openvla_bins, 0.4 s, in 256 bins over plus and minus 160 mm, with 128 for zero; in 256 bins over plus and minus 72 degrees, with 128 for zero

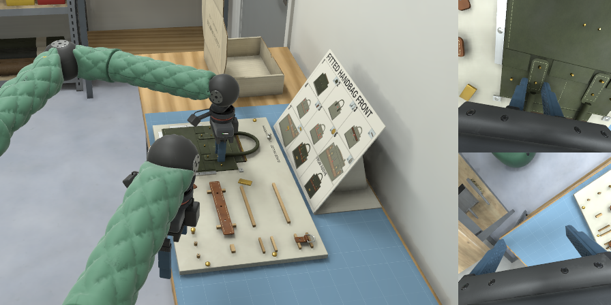R -104 182 1208, -4 81 58, 18 -56 81, 110. L -26 4 1833, -5 82 58, -20 -57 80, 27. Base. Camera 1101, 4 -81 -58

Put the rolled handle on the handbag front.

128 128 128 128 128 128 255 128 128 128 128 128 128 101 128 128 128
